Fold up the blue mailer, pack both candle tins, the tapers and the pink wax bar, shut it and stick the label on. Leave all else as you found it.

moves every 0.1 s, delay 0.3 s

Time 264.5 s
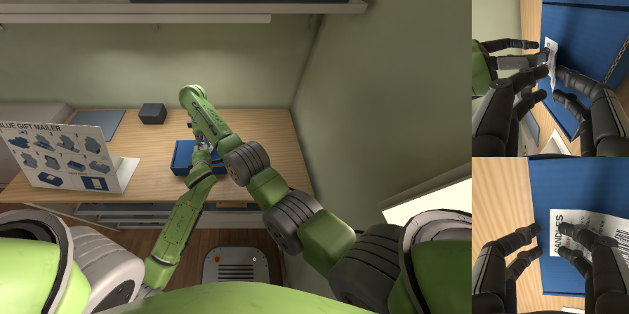C555 R461641377500600509502509400022t518480647i518518646m482518646r482481646e505585308 L463634353484556581511583445011t518515647i518488646m482486646r482513646e441614234 E500555

Lt500510498r500514498
Lt500497501i500508499m500507499r500496501
Rm500501501 Lt500483500i500522495m500521495r500478499
Lt500473497i500534489m500533489r500463494
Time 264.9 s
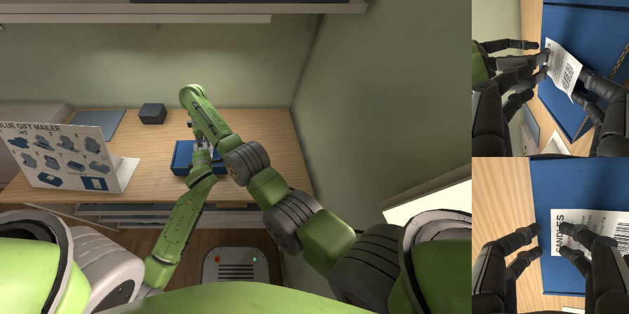C555 R461641377500600509502509400023t518480647i518519647m482520647r482481646e505585308 L463634354484555582511583446058t518542645i518468647m482468647r482540645e442614234 E500555

Lt500473494i500532486m500532486r500462489
Lt500504502i500482504m500483504r500508503
Lt500516505i500470509m500470509r500522507
Rm500501501 Lt500520505m500465509
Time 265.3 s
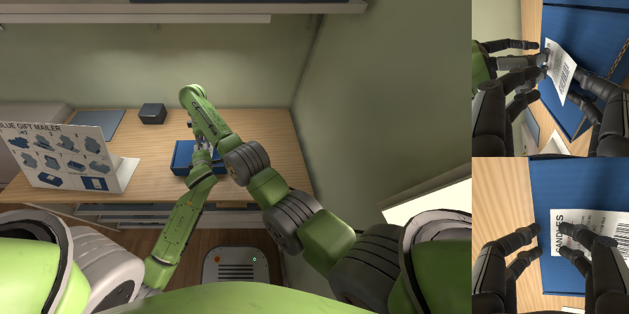C555 R461641377499600509502509400022t518480647i518518647m482519647r482481646e504585309 L463634353483555582511583446028t518529644i518485642m482484643r482525644e441614234 E500555

Ri500503501 Lt500513502m500485502
Lm500496500
Ri500504501 Li500498500
L500501502t500501500
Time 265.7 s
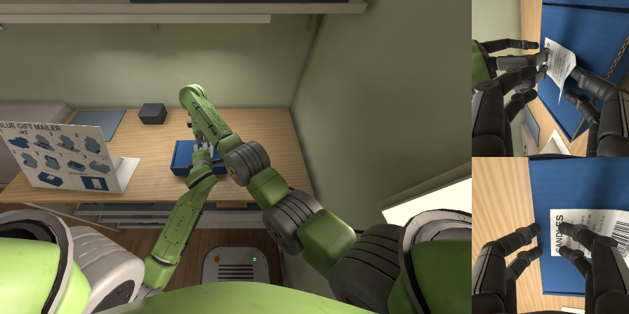C555 R461641377499600509502509400022t518480647i518518647m482519647r482481646e504585309 L463634353484556581511583445047t518534647i518471646m482469647r482531647e441614234 E500555

L500501503t500499499m500501500r500499499
Rm500502501 Lt500498499
Ri500505502 Lt500497499
Lt500497500
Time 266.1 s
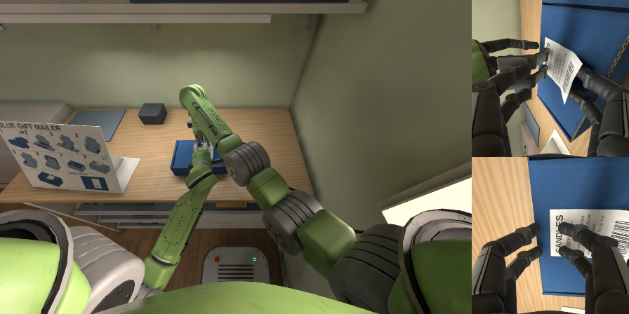C555 R461641377499600509502509400022t518480647i518518646m482519646r482481646e505585309 L463634354484556581511583445058t518540648i518467647m482465647r482535647e441614234 E500555

Lt500496500
L500500500500501500500
Ri500506502 L500500498500502500500t500497500
Re501504498 L500499496500503500500e498504494
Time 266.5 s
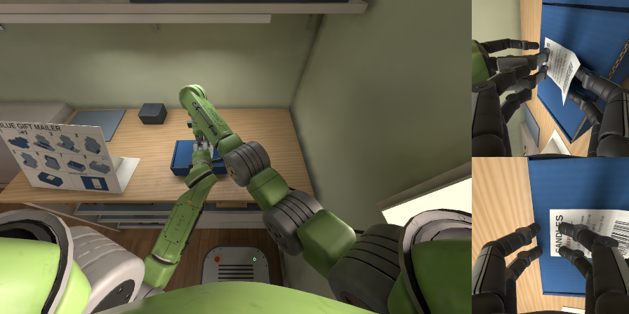C555 R461641377499600509502509400022t518480647i518518646m482519646r482481646e505585308 L463634354484556581511583445055t518537646i518466647m482465647r482534646e442614235 E500555

Ri500506503e501503498 L500499495500504500500t500499500e498506493
Re501503498 L500499496500504500500e499505493
L500499496500504500500
L501499496500504500500
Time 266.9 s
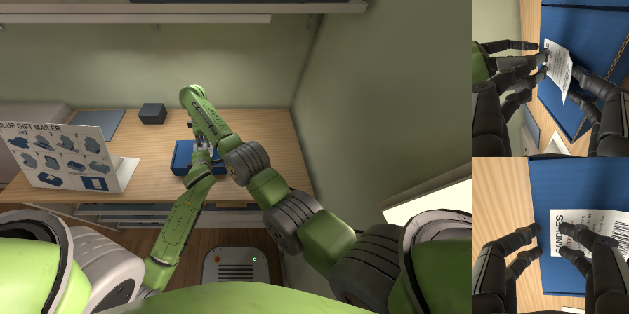C555 R461641377499600509502509400022t518480647i518519646m482519646r482481646e505584308 L463634353486556582510583445052t518534647i518466647m482466647r482534646e441615233 E500555

Rm500501502 L501499496
L501499496
L501500496
L500500497
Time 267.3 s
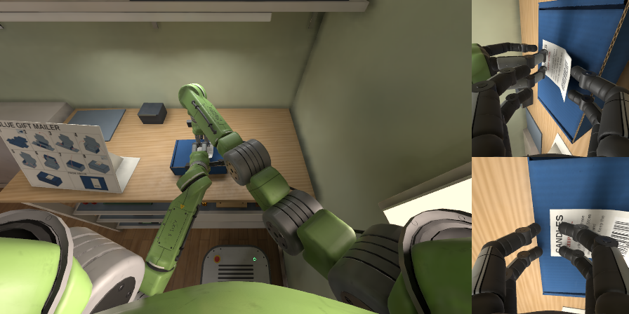C555 R461641377499600509502509400022t518480647i518518646m482519646r482481646e505583308 L463633351491556582507583444051t518534647i518466647m482466647r482534646e441615230 E500555

Ri500507502
hold
hold
L497497490
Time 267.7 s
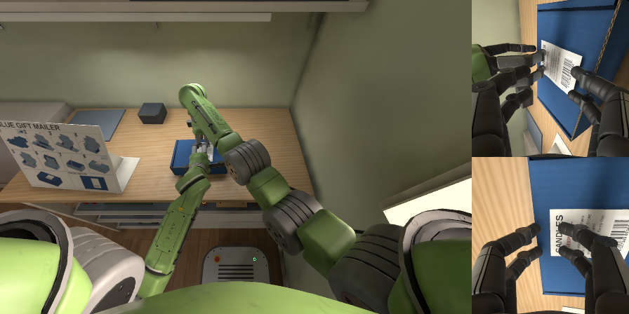C555 R461640377499600509502509400022t518480647i518518647m482519647r482481646e505583308 L463632350491556582506583444051t518534647i518466647m482466647r482534646e440615229 E500555

Ri500508502 L492493479
Rm500501501 L481492473
Ri500508503 L469493473
L460495474
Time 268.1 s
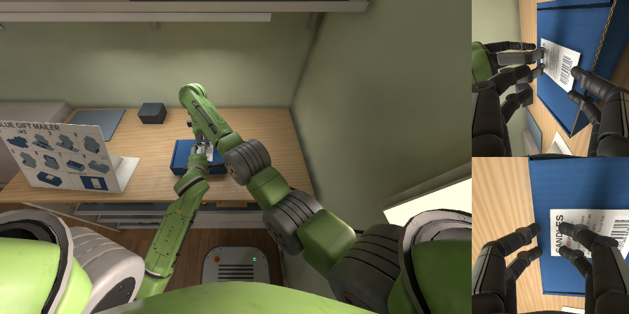C555 R461640377499600509503509400022t518480647i518519647m482519647r482481646e505583308 L462631347491556582506583444051t518534647i518466647m482466647r482534646e439615228 E500555

L458495476
L472496485
L489498494
hold
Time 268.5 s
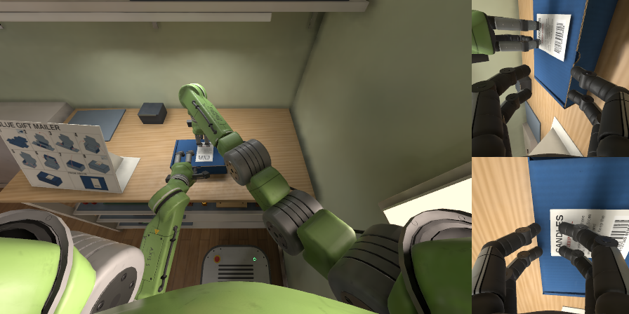C555 R461640378499600509503509400022t518480647i518518647m482519647r482481646e505583309 L449629336492556583506583444051t518534647i518466647m482466647r482534646e440618215 E500555

hold
R502509491e501505498 L500500501e499505502
R502509483i500509503
R502509477i500511503m500503501
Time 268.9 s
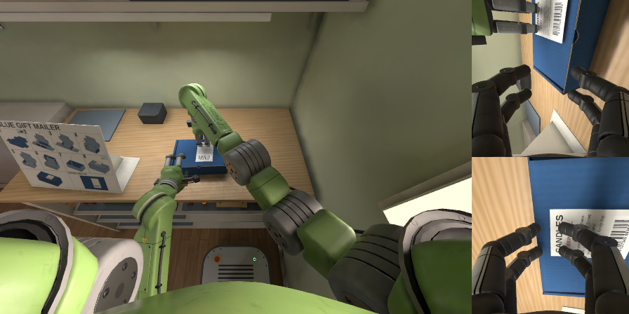C555 R461640377499600509502509400022t518480647i518518647m482519647r482481646e505583308 L444628333491556582506583444051t518534647i518466647m482466647r482534646e446619210 E500555

R502508474
R502508474i500514504m500507502
R502508475i500515503m500508502
R502508476i500516504m500509502
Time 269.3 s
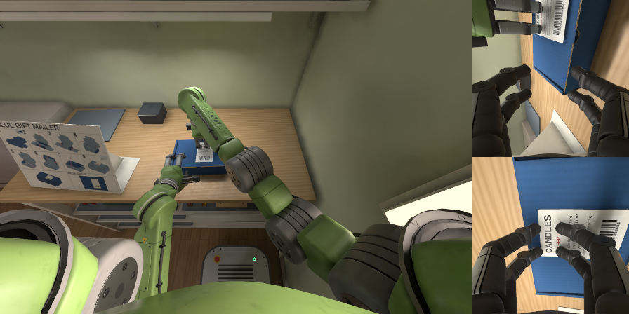C555 R461641371499600509502509400019t518480647i518515646m482515646r482481646e506585304 L444628333491556582506583444051t518534647i518466647m482466647r482534646e446620209 E500555

R502508476i500517504m500509502
R502507476i500516504m500509502
R503507476i500516504
R502507483i500516504m500508502
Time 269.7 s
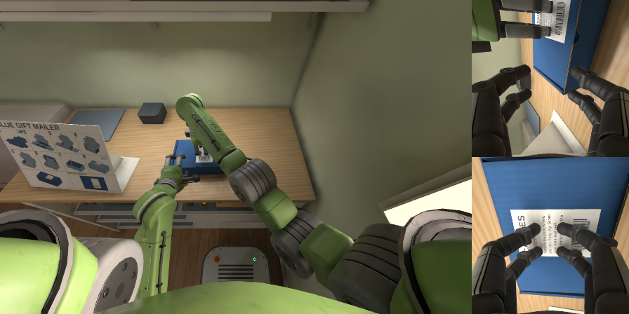C555 R461641363499600510502510401021t518480647i518517645m482517646r482481646e508590297 L443628333491556582506583444051t518534647i518466647m482466647r482534646e446620210 E500555

Rm500507502
Ri500515504m500507503
hold
R501504497t501497500i500518504m500510503r500497501
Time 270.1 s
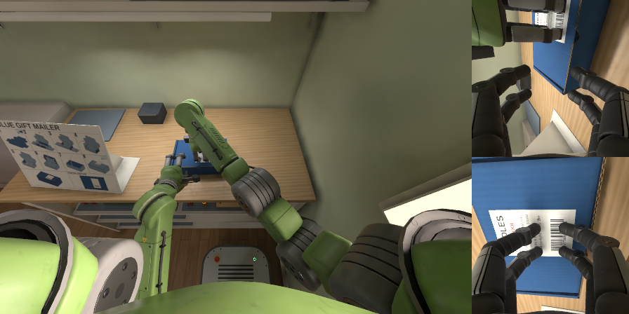C555 R462641356499600510502510400023t518480647i518519646m482520646r482481646e510592292 L443628334491556582506583444051t518534647i518466647m482466647r482534646e446620210 E500555

R501492497t501492500i500525503m500516502r500491501
R503478497t500490499i500527501m500520501r500490500
R511466499i500516499m500510499
R521462501i500495498m500499499
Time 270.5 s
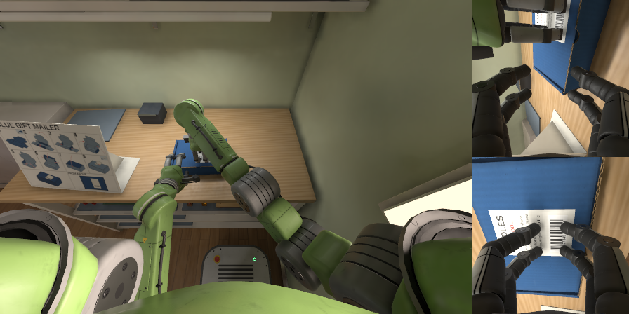C555 R462641356500600509502509400029t518479647i518523647m482523648r482480647e510592292 L443628333491556582506583444051t518534647i518466647m482466647r482534646e446620210 E500555

R531463502501500500500t500499500i500487498m500494498r500498500
R536463503i500487498m500494499
R537464502i500492499e517486498
R535466502e515489501
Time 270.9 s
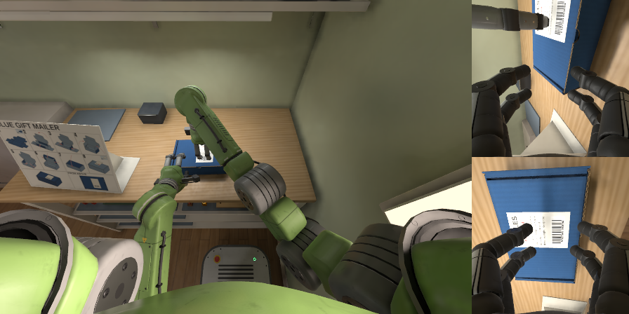C555 R467628356499600509502509400055t518470646i518541648m482535648r482471646e512586291 L444628333491556582506583444051t518534647i518466647m482466647r482534646e446620209 E500555

R523478502500500499500e509493501
Re503496501
R501499499
R500499498500500500500
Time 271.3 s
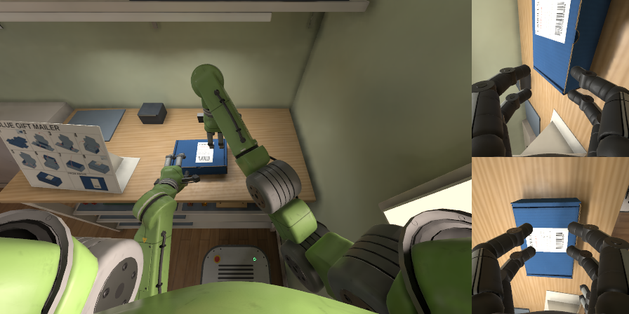C555 R481614357499599510502510401044t518470646i518530646m482530647r482470647e518581290 L443628333491556582506583444051t518534647i518466647m482466647r482534646e446620210 E500555

hold
hold
R501500499
hold
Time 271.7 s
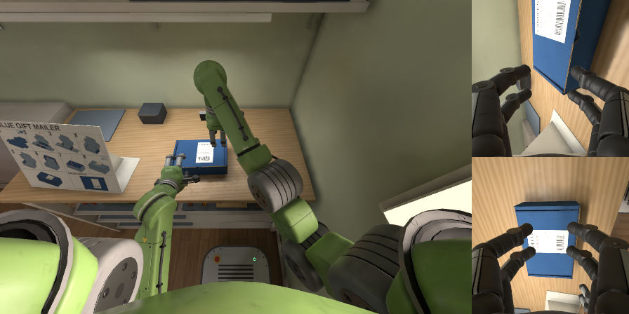C555 R482613357500599510502510401044t518470646i518530646m482530647r482470647e520580290 L444629333491556582506583444051t518534647i518466647m482466647r482534646e446620209 E500555

R501500500
R502500500
hold
hold
hold
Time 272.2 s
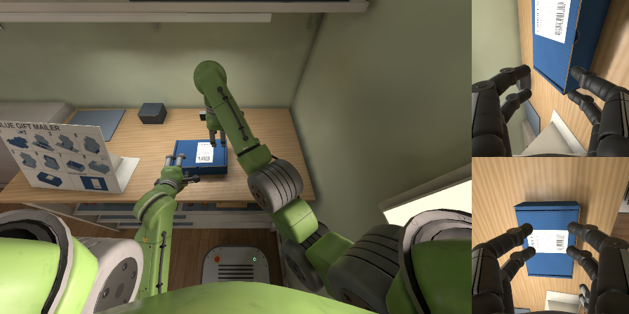C555 R482614358500599510502510401044t518470646i518530646m482530647r482470647e519580290 L443629333491556582506583444051t518534647i518466647m482466647r482534646e446620209 E500555

hold
hold
hold
hold
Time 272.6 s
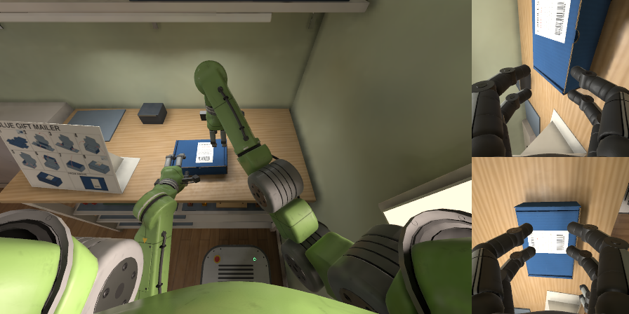C555 R482614358500599510502510401044t518470646i518530646m482530647r482470647e519581290 L443629333491556582506583444051t518534647i518466647m482466647r482534646e446620209 E500555

hold
hold
hold
hold
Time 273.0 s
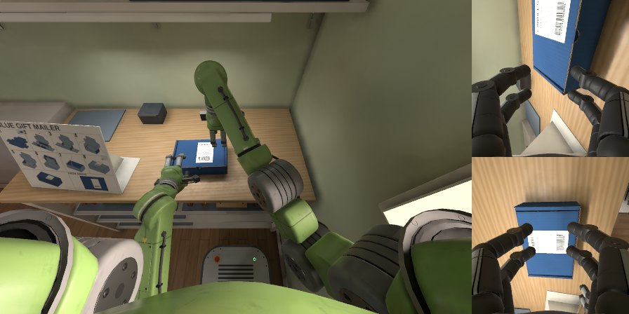C555 R482614358500599510502510401044t518470646i518530646m482530647r482470647e520581290 L443629333491556582506583444051t518534647i518466647m482466647r482534646e446620209 E500555

done
